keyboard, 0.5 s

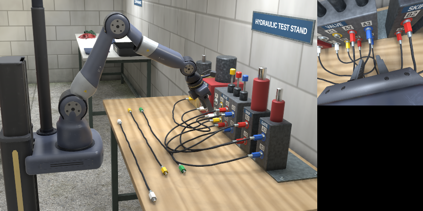R 228 518 1608, 46 87 19, 38 0 -92, 36. Base. Camera 694, 1 30 95, 100 -2 0

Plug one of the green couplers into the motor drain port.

> a65 f17 s13 q15
